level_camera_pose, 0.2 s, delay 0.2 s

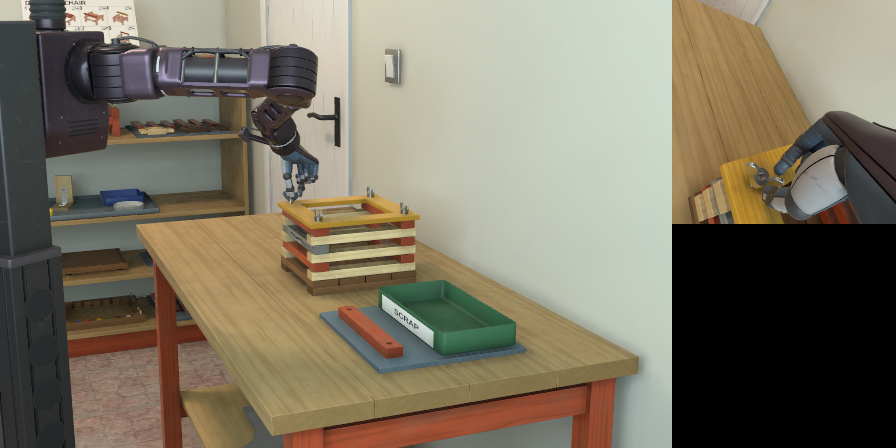R -86 373 1910, 0 100 0, 57 0 82, 6, tips 13 25 104, 13 50 105, 5 36 62, -8 34 55, -18 33 50. Base. Camera 544, 0 23 97, 100 1 0
R478593727500600500557500582006t500500500i500500500m500500500r500500500l500500500 B500500500

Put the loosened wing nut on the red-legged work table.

R478593727500600500557500582000t500506500i501493501r500500499l499500500
